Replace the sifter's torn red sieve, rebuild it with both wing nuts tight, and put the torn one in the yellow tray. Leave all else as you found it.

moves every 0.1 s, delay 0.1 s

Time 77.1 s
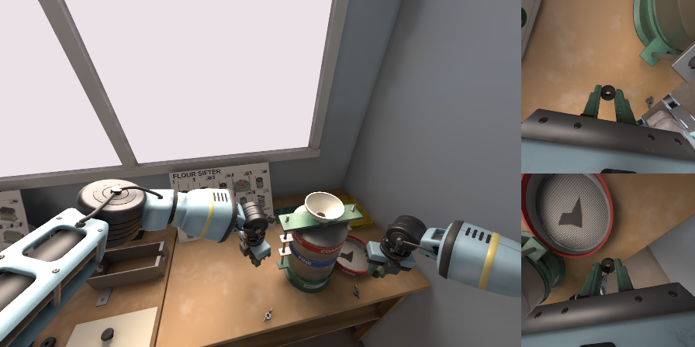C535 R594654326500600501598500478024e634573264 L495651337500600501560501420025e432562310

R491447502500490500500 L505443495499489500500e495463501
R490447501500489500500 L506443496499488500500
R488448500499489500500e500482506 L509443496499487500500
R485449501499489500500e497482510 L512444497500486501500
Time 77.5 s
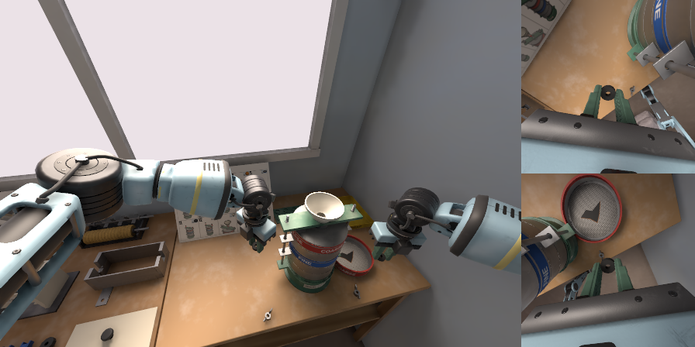C535 R591631327500600501600500493024e635565264 L497627335500600500573500431025e429546310

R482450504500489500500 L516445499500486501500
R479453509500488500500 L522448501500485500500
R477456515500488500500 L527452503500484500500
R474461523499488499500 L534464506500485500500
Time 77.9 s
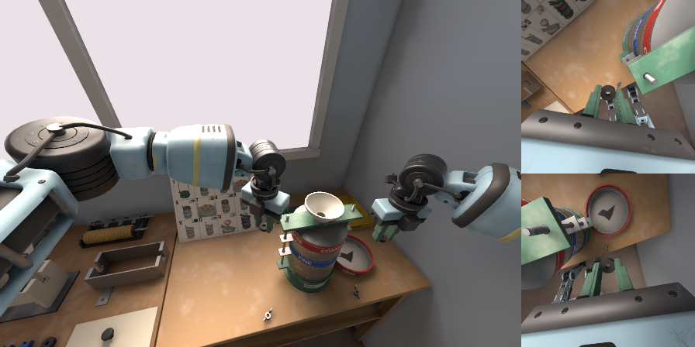C535 R583609329500600501599500510024e633559270 L504603335500600500586500448025e433534309

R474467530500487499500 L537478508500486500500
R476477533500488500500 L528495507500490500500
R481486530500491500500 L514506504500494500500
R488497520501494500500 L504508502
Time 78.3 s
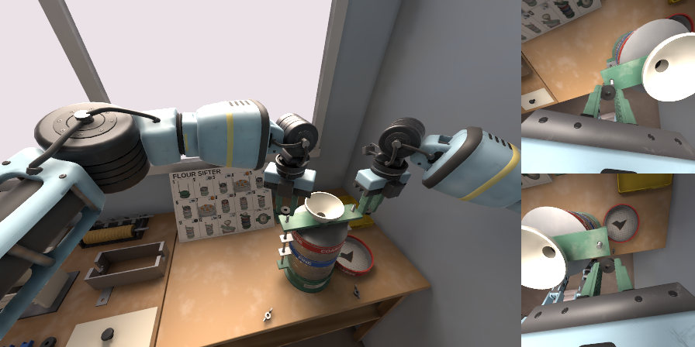C535 R574596339500600500596500527024e622554284 L516592337499600500594500465025e447530307

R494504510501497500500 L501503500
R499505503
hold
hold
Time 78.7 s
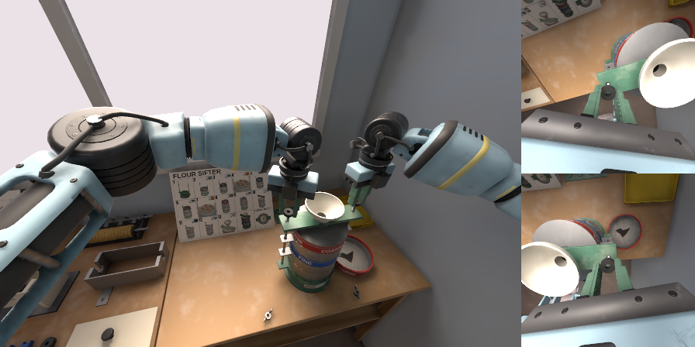C535 R569595346500600500594500534024e618554288 L519595338500600500595500468025e449532307

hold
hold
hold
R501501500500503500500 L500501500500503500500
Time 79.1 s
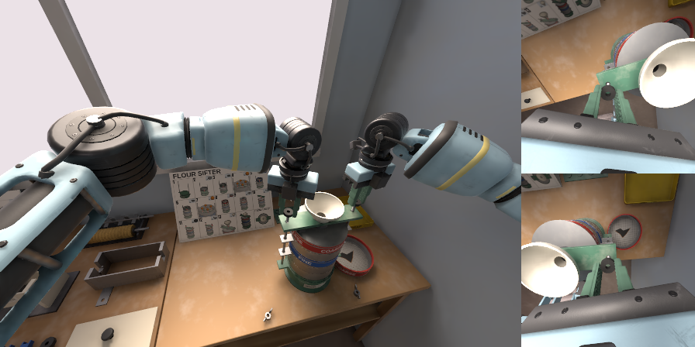C535 R569595346500600500594500534024e618554288 L519595338500600500595500468025e449532307

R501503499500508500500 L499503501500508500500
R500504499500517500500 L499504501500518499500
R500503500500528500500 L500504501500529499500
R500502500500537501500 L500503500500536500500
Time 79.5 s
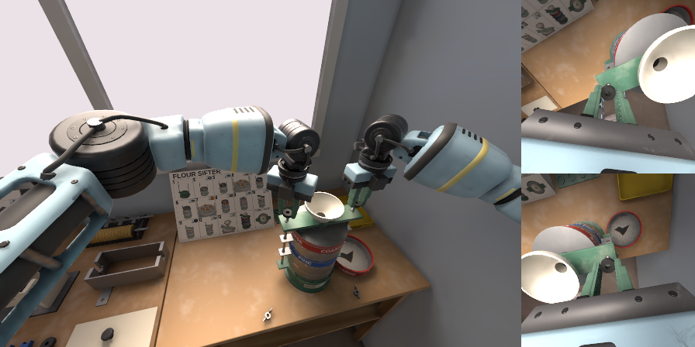C535 R570597346500600500599500516024e618555288 L518596338500600500587500451025e448533308

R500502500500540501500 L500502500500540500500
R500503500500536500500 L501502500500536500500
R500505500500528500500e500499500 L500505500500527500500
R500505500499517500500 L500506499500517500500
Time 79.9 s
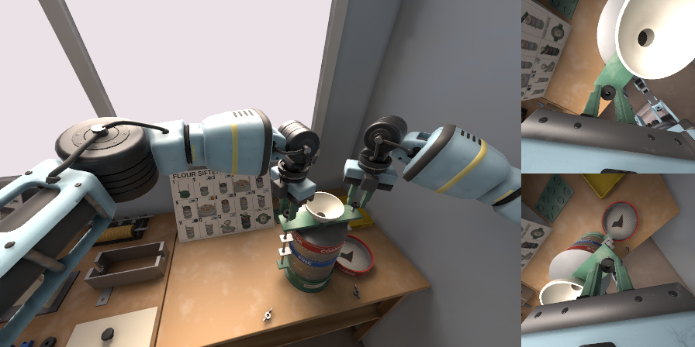C535 R569598346500600501593500463024e618556288 L518597338500600500550500413025e448535308

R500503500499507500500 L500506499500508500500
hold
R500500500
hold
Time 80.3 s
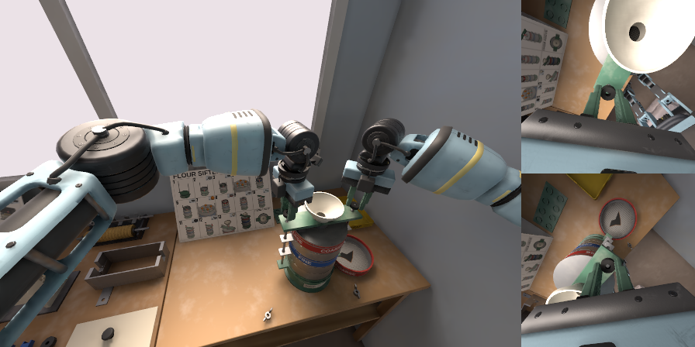C535 R570599346500600500588500453024e618556288 L519597338501600500540500408025e448536308

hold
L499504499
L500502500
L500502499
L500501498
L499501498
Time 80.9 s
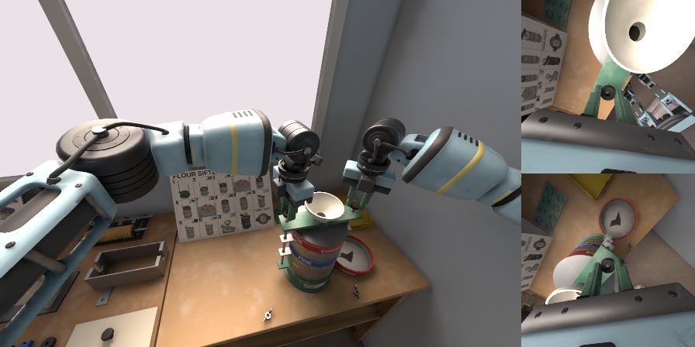C535 R570599346500600500588500453024e618556288 L519596338500600500540500408025e448536308

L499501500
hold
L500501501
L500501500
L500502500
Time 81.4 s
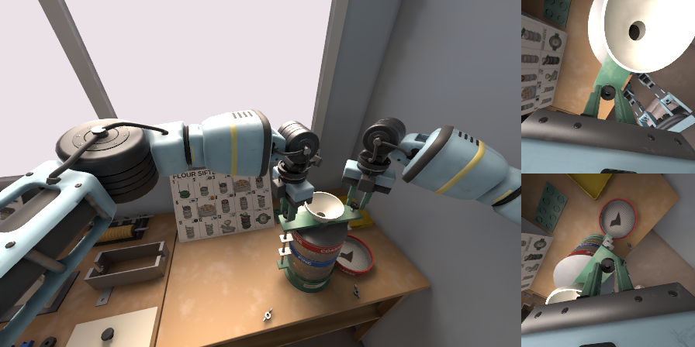C535 R570599346500600500588500453024e618556288 L518597338500600500540500408025e447536308

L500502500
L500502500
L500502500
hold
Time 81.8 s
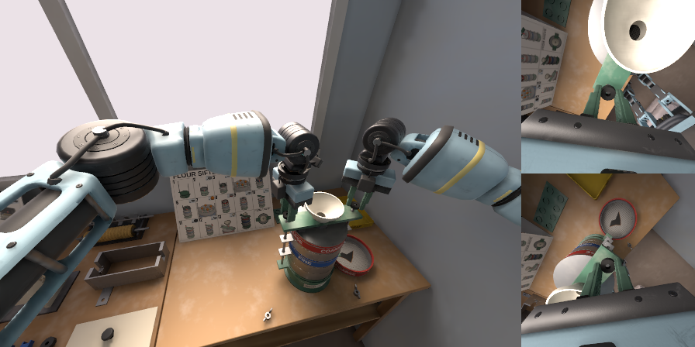C535 R570599346500600500588500453024e618556288 L518597338500600500540500409025e447536308

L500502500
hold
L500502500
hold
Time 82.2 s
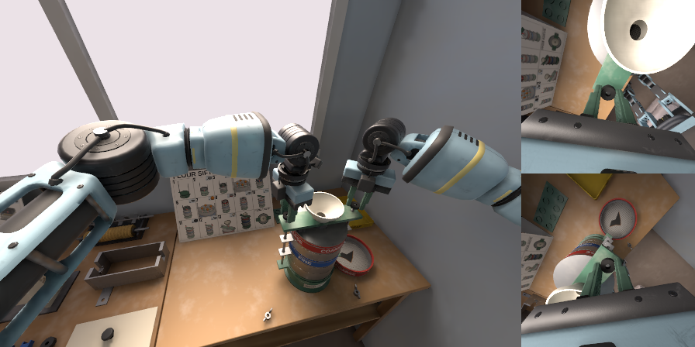C535 R570599346500600500588500453024e618556288 L518598338500600500540500408025e447536308

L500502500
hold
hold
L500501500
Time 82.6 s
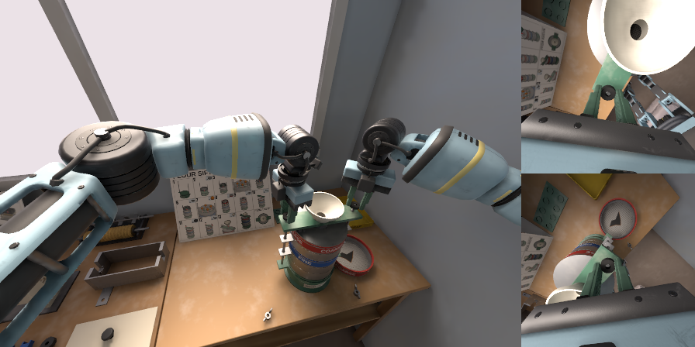C535 R570599346500600500588500453024e618556288 L518599338500600500540500408025e447537309

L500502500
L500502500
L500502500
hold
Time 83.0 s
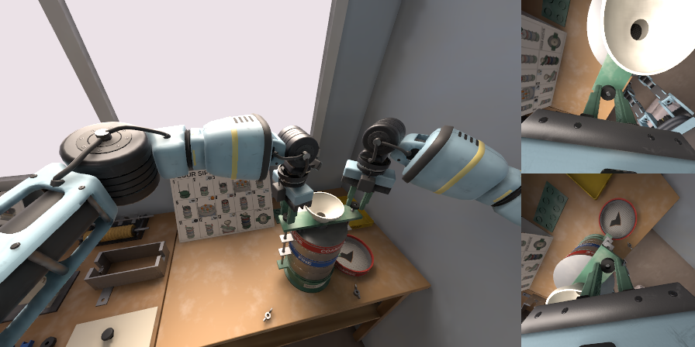C535 R570599346500600500588500453024e618556288 L518599338500600500540500409025e447537309

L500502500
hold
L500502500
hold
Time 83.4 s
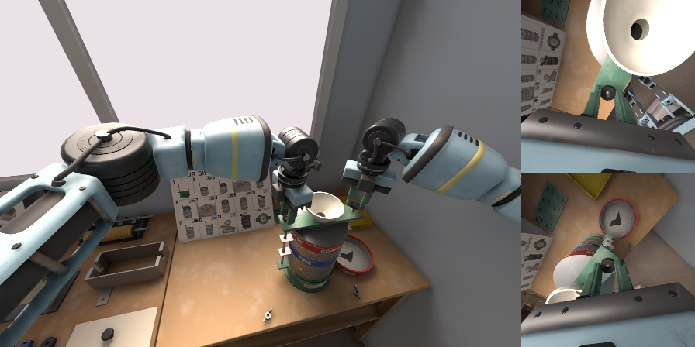C535 R570599346500600500588500453024e618556288 L518600338500600500540500409025e447537309

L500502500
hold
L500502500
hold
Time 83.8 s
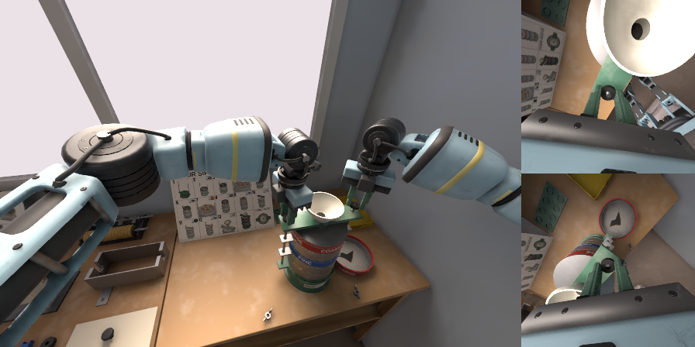C535 R570599346500600500588500453024e618556288 L518601338500600500540500409025e448538309

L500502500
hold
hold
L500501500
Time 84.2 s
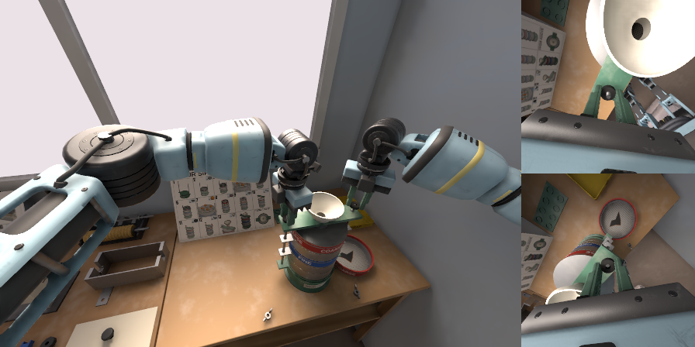C535 R570599346500600500588500453024e618556288 L518601338500600500540500409025e448538309

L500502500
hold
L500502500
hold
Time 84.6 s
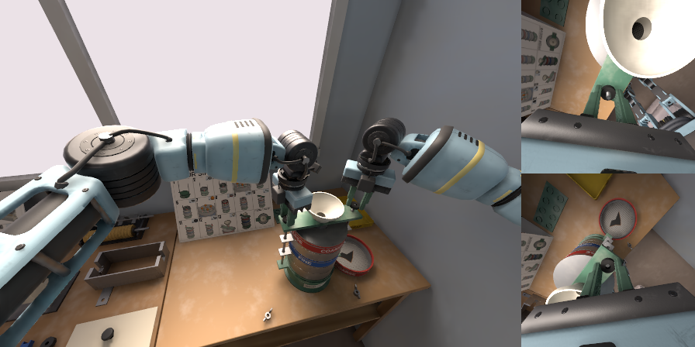C535 R570599346500600500588500453024e618556288 L518602338500600500540500409025e448538309

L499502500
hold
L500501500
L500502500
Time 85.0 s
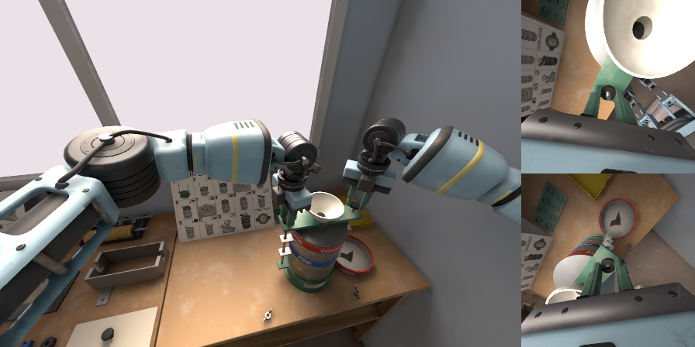C535 R570599346500600500588500453024e618556288 L518602338500600500540500408025e447539309

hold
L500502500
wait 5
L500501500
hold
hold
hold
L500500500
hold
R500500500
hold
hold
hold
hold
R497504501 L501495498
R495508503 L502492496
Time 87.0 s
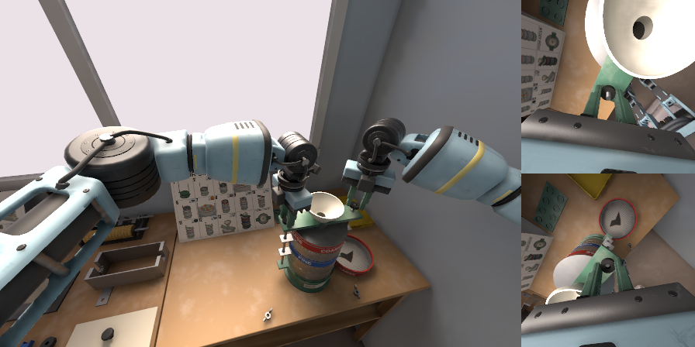C535 R570599346500600500588500453024e618556288 L518603338500600500540500408025e447539309

R496510502 L502497497
R496511502501500501514 L502504497498500500514
R495509501501500501506 L502505497499500500506
hold
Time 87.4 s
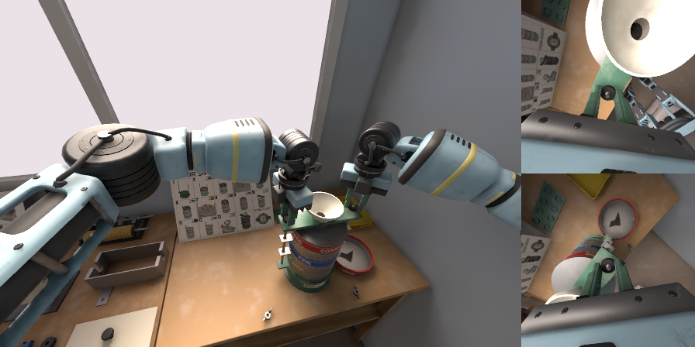C535 R569602347501600500588499453031e617557289 L519601337500600500541500409030e448538309

hold
R500499501 L500500500
R505501498 L497502506
R509502496 L496503510
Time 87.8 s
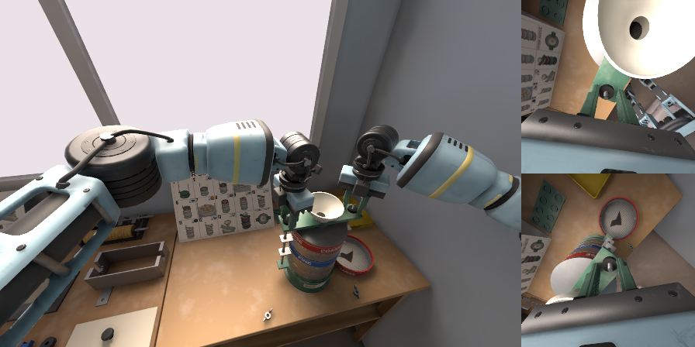C535 R568603347501600499588499453030e617557289 L519602337500600501541501409031e448538309

R504503498 L498503505
R497500502500500501512 L500501498500500500511
R496496502 L500497498
R498489501 L500489499
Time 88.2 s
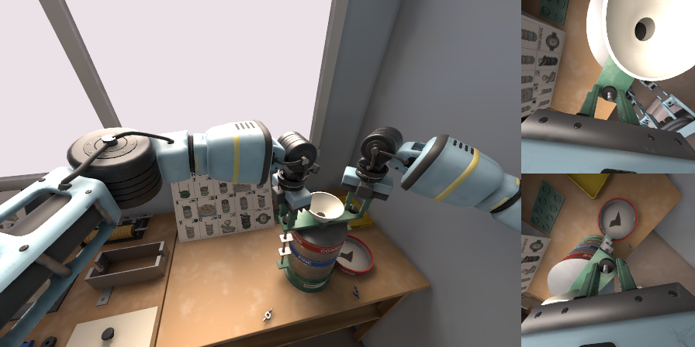C535 R570604346500600500588500453035e619558287 L518603338500600500540500409039e448539309

R501482499 L500481499
R502478495 L498478495
R506483481500499500500 L492485484
R511493467 L485497472
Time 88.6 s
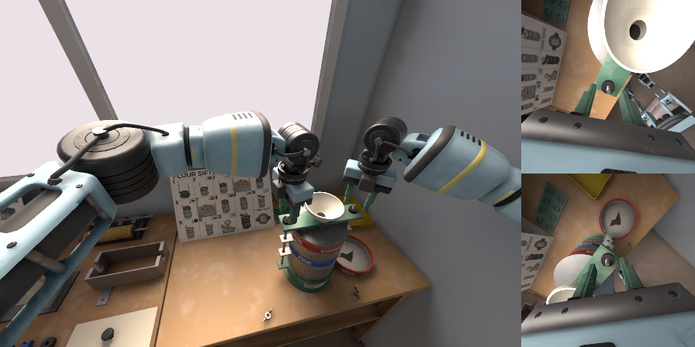C535 R570597346500600500588500453042e619555288 L518596337500600500540500409042e447536308

R516512461500499500500 L483515464
R518528461500498500500 L484530461500499500500
R518542467499498500500 L488541464
R516547475499498500500 L491546469
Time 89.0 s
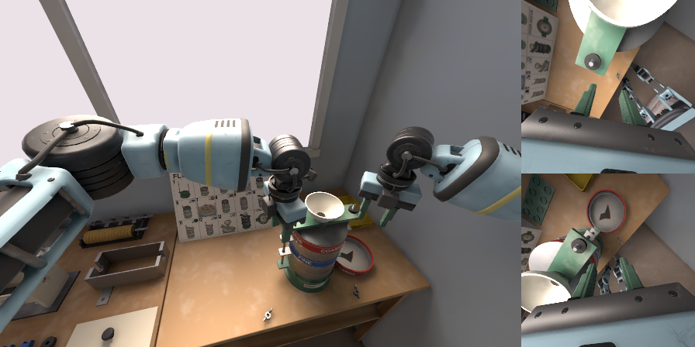C535 R576601330500600501589500455042e629557276 L512601323500600500541500409042e437535309

R513551482 L493550474
R511553486500498500500 L495551478499499500500e503523502
R509555489 L497553481500498500500
R508556492500499500500 L497554484
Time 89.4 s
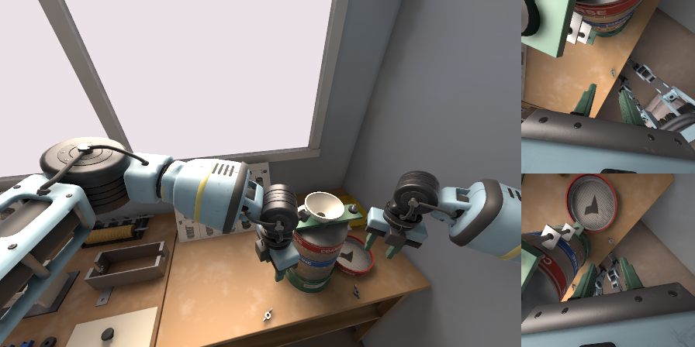C535 R581619322500600500590500457042e635564266 L509619312500600500541500409042e435544310

R506557495500499500500e499515497 L497556487500499500500
R503556497500498500500 L497555491500499500500
R500554499 L496554493500499500500
R497550499501499500500 L496550496
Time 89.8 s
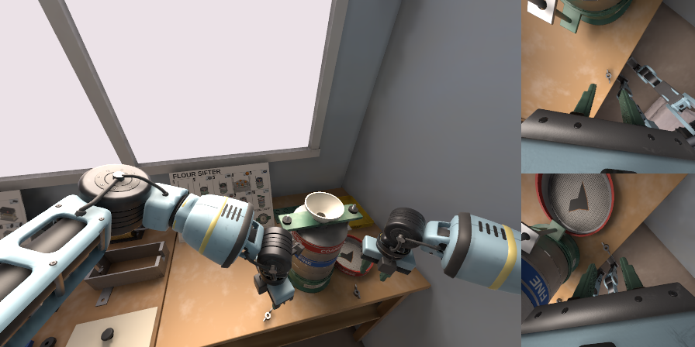C535 R584646318500600499591500459042e634570264 L507646305500600500544500410042e438558310

R495539499501499500500 L496539497500499500500
R495526499 L497526498
R497513499 L498513500
L500505500
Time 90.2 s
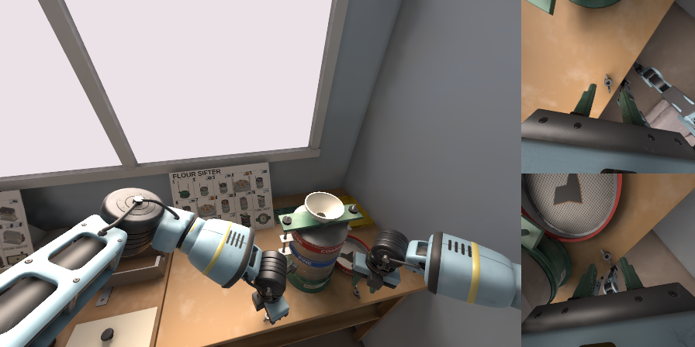C535 R582663318500600500592500460042e631578266 L505663304499600500545500411042e439569308

hold
hold
R500510501500503500500 L500510500500496499500
R500520501500505500500 L500520500500492499500e504512497
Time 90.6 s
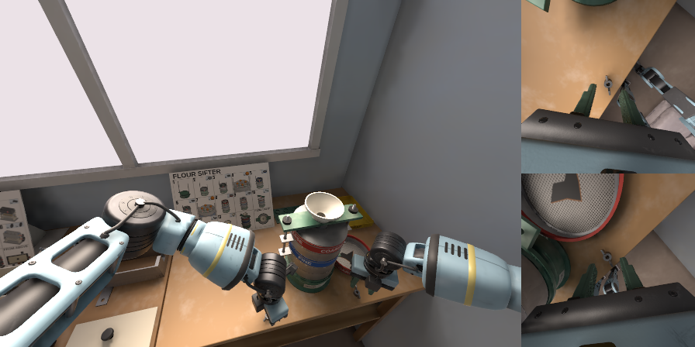C535 R582664318500600500592500460042e630578266 L505664304500600500545500411042e440570308

R499523501 L500523500
R499519501500501500500 L501518500500498500500
R500513500 L500513500
R500507500 L500507500
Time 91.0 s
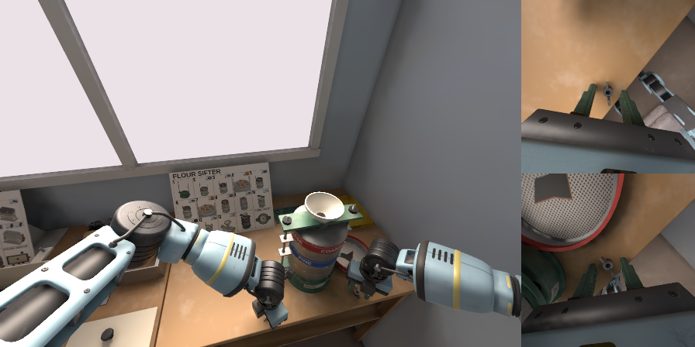C535 R582674318500600500590500456042e628582267 L505673304500600500551500414042e441575307

R500503500 L500503500
hold
hold
R500500500500500500460 L500500500500500500460
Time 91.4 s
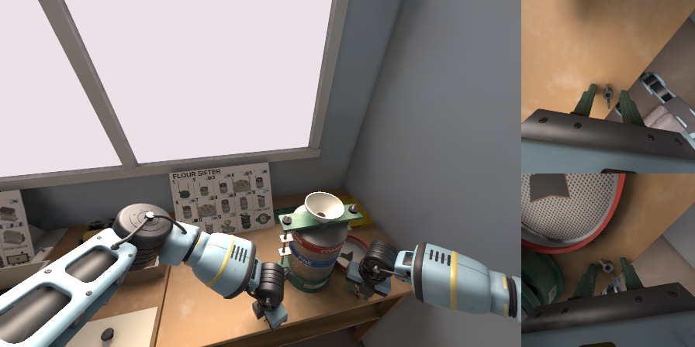C535 R582675318500600500590500456042e627583268 L505675304500600500551500414042e442577306

R500500500500500500460 L500500500500500500460
R500500500500500500463 L500500500500500500463
hold
hold
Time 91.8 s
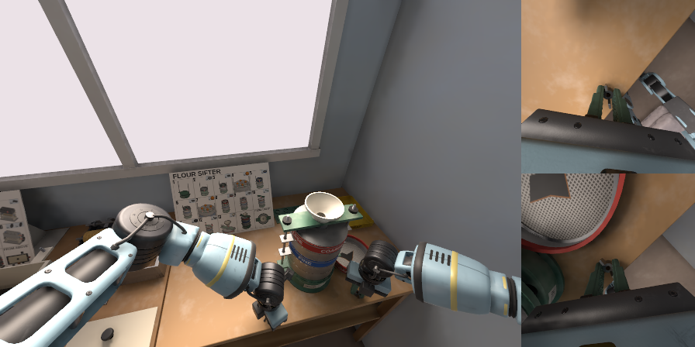C535 R582675318500600500590500456016e627583268 L505675304500600500551500414016e442577306

hold
R500498500 L500497500
R501488500500499500500 L500487500500499500500
R501475502500497500500 L501474499500497500500
R503461505500493500500 L504460498500493500500
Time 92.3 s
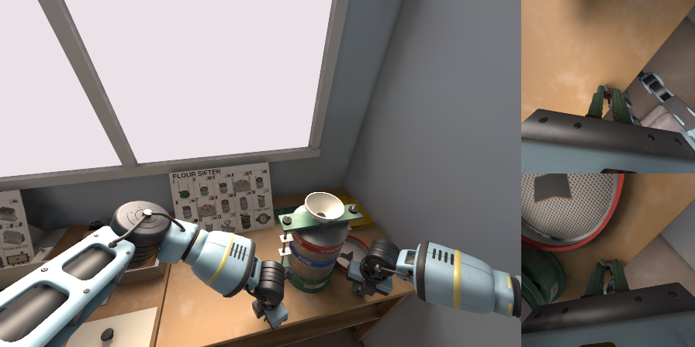C535 R582671318500600500590500457016e628582267 L506671304500600500552500415016e441575307

R505452507500488500500 L506451496500490500500
R505448506500486500500 L506447497500489501500
R503448504499486500500 L506447498500489501500e499467505
R501448503499486500500 L507446501499488500500e499466504
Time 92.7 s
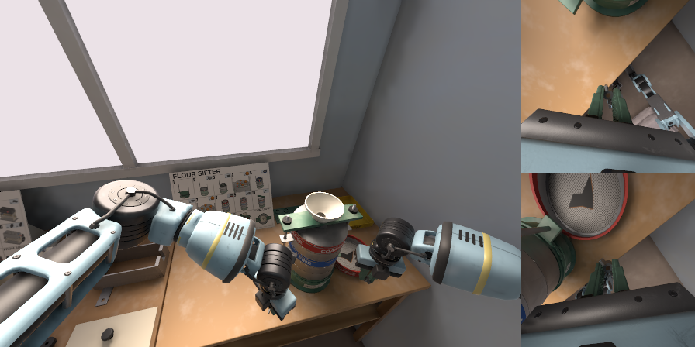C535 R584651321500600501596500473016e632574266 L508650303500600500564500423016e439564309

R498447502500486500500 L507446504499488500500
R496447502500487500500 L505446508500488500500
R494448503499487499500e500480506 L505447512500488501500
R491448507499487499500 L505449519500488501500
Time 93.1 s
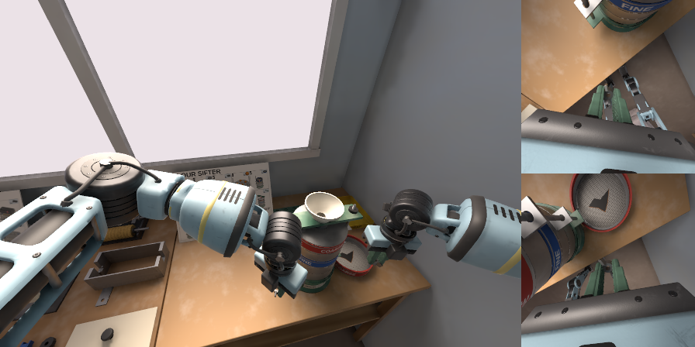C535 R583628322500600500600500493016e635566265 L511626305501600500577500436016e437550310

R488450511500487500500 L506452524500489500500
R486453516500487500500 L506456529499489500500
R485455522500487500500 L507459534500488500500
R483459530499487500500 L508463539500488500500
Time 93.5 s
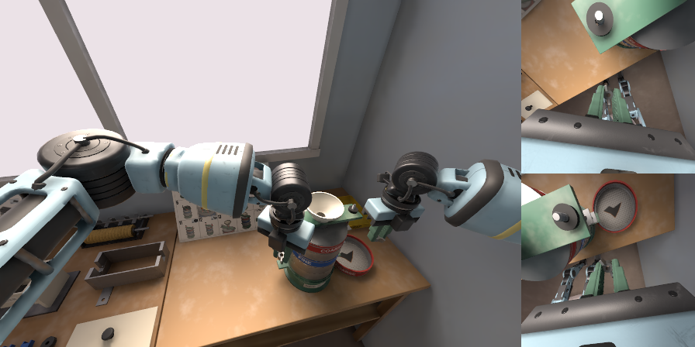C535 R578607328500600500599500513016e632559271 L513606316500600499587500450016e437540310

R482466535500487500500 L509468542500488500500
R484477536500489500500 L509476541500490500500
R488487532500491500500 L508485536501492500500
R493497521501494500500 L506496523501494500500
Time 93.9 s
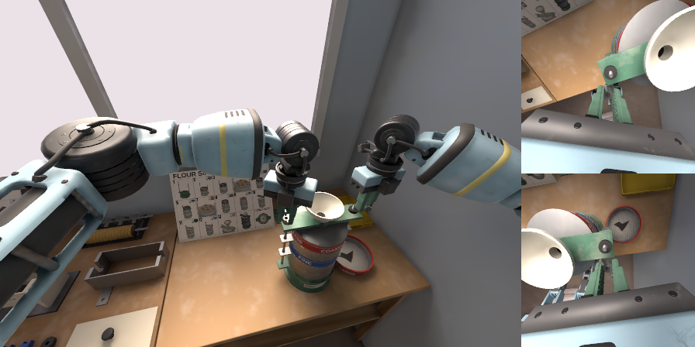C535 R572595340500600499596500529016e622554284 L517595331500600499593499463016e443535309

R497505510 L503505511
R499506503 L501506504
hold
R500500500
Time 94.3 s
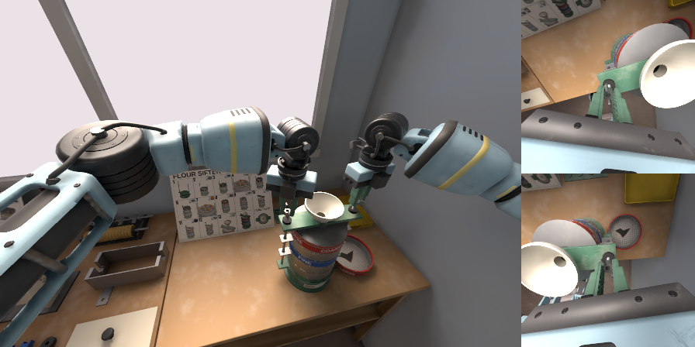C535 R569596347500600500594500534016e618554288 L518595338500600500595500469016e447536309

hold
hold
R501502500500506500500 L501502499500505500500
R501504500500513500500 L501504499500512500500
R501504500499523500500 L501504499500523500500
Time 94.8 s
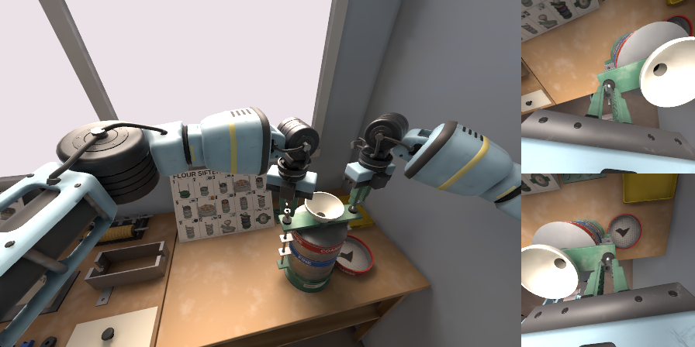C535 R570596347500600500595500531016e618554288 L518595338500600500594500466016e447536309

R500502500500533500500e500498501 L501503500500533500500
R500501500500539500500 L500502500500539500500
R500502500500539500500 L500502500500539500500
R500503500500532500500 L500503500500532500500
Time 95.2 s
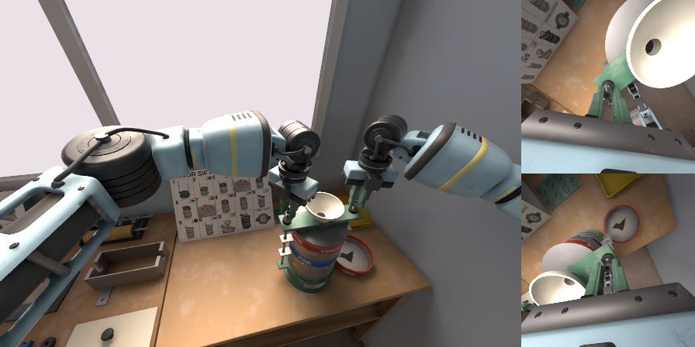C535 R570597346500600500598500480016e618554288 L518596338500600500565500424016e447538309

R500505500500523500500 L500505500500523500500
R500504500500512500500 L499504500500512500500
L499501500500504500500
hold
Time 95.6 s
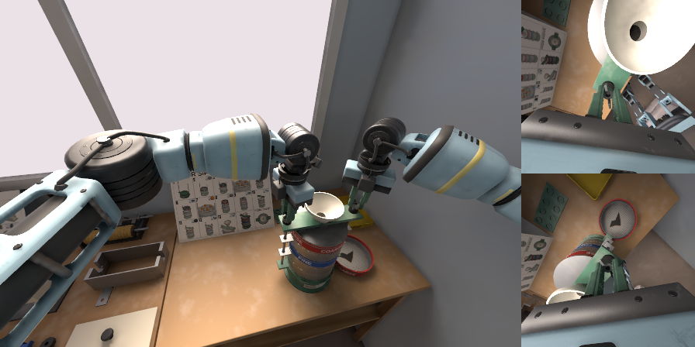C535 R570599346500600500588500453016e618555288 L519598337500600500541500409016e447540309

hold
R500501500 L499502500
R500503500500501500526 L499503500500500500526
L499503501
hold
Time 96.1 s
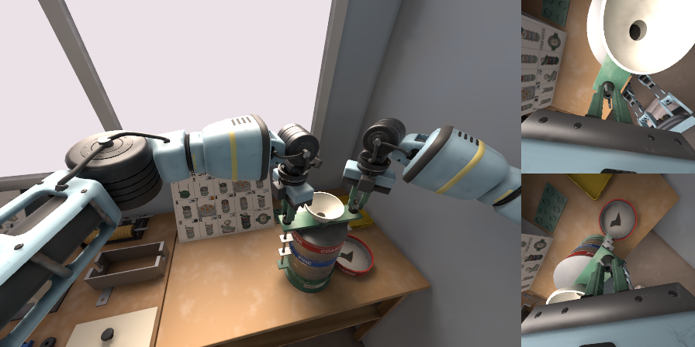C535 R570599346500600500588500453020e618555288 L518598338500600500540500408023e447540309

hold
R502500501500499500500 L499500500500499500500
R512499506500498500500 L487499501500498500500
R521499511500498500500 L476499504500498500500
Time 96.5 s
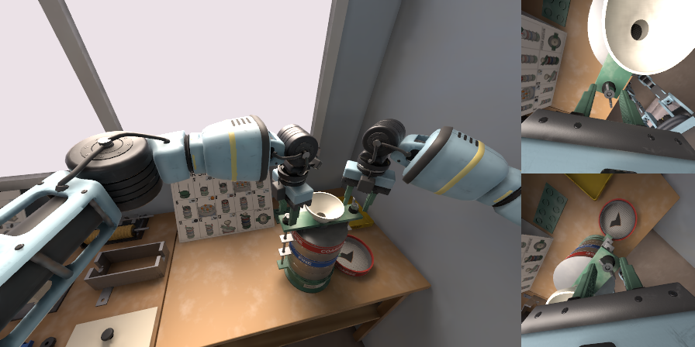C535 R570599347500600500588500453042e618555288 L518599338500600500541500409042e447541309

R525499505500497500500 L476499512500497500500
R522500494500497500500 L486500519500497500500
R515501482500497500500 L500501522500497501500
R505501475500497500500 L514501520500497501500
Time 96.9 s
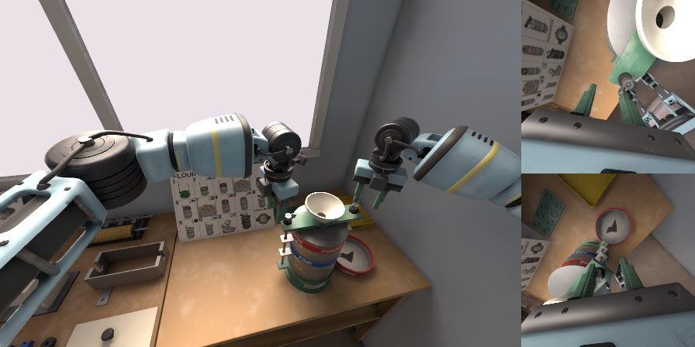C535 R578599348500600500590500456042e622555285 L511598341501600500544500410042e440540310

R493501475499497500500 L523501514500497500500
R484501479499497500500 L525500506500497500500
R478501491499497500500 L522500493500497500500
R477500505500497500500 L514500482501497500500
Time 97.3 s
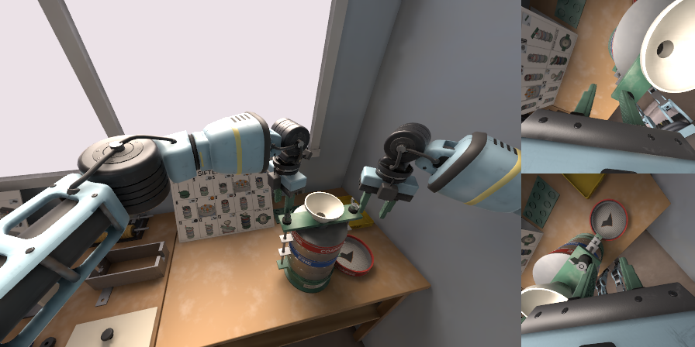C535 R577599338500600500592500460042e626556280 L517599348500600499548500412042e452542308

R484500517500497500500 L501500478501497499500
R494500525500497500500 L488500478500497500500
R506500527500497500500 L478500483500497500500
R515500524500497500500 L473500490499497500500e470493502
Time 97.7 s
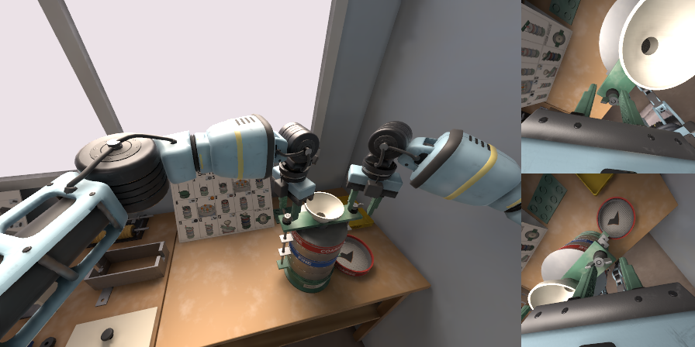C535 R571599344500600499593499464042e620556286 L519599340500600500552500415042e448541309

R521500511501497500500 L475500505499497500500
R523500498501497500500 L483500516499497500500
R518500485501497500500 L497500522500497501500
R509500477500497500500 L510500523500497501500
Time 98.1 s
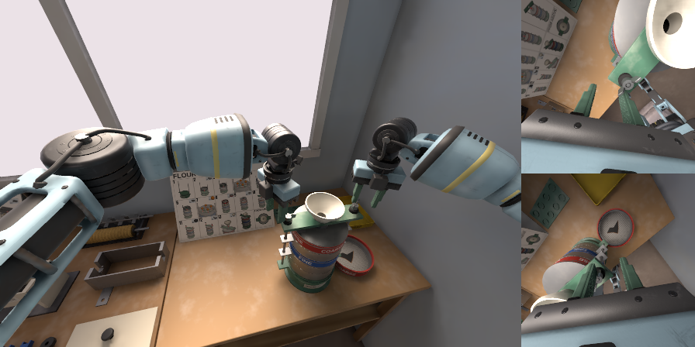C535 R579599349500600500595500468042e621555285 L510599341501600500556499417042e440539310

R496501474500497500500 L521500517500497500500
R487501477499497500500 L525500509501497500500
R479501488499497500500e497497503 L523500496501497500500
R477500502500497500500 L516501484500497500500
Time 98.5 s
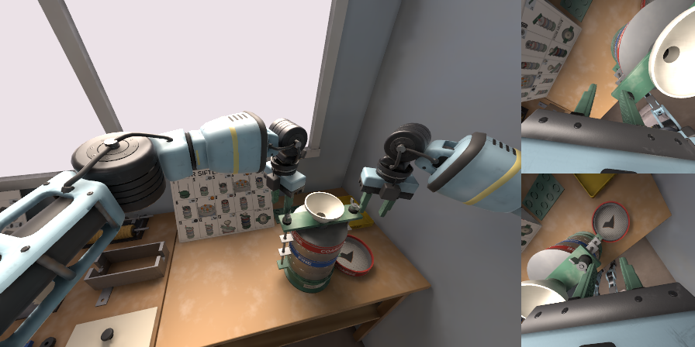C535 R578600339500600500596500472042e626556280 L516599348500600500559500419042e450541309

R483500515500497500500 L503501478500497499500
R491500524500497500500 L491501476500497499500
R503500527500497500500 L480500480500497500500
R512499525500497500500 L475500487500498500500
